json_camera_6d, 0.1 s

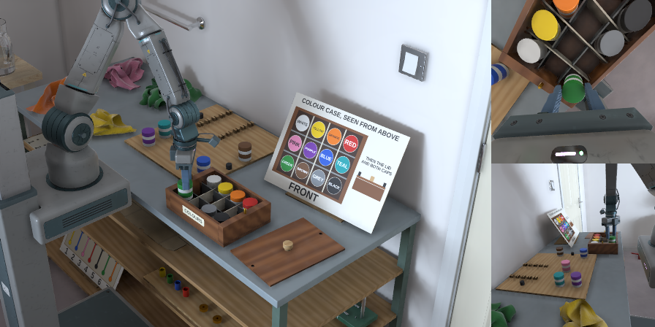R -173 52 2234, 0 85 53, -5 52 -85, 43. Base. Camera 2108, 0 -85 -53
{"arm": {"position": [-0.173, 0.052, 2.234], "rotation": [0.999, 0.030, -0.041, -0.051, 0.525, -0.850], "gripper": 0.043}, "base": [0.000, 0.000, 0.000]}

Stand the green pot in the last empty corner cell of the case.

{"arm": {"position": [-0.173, 0.072, 2.247], "rotation": [0.999, 0.029, -0.041, -0.051, 0.526, -0.849], "gripper": 0.037}, "base": [0.000, 0.000, 0.000]}
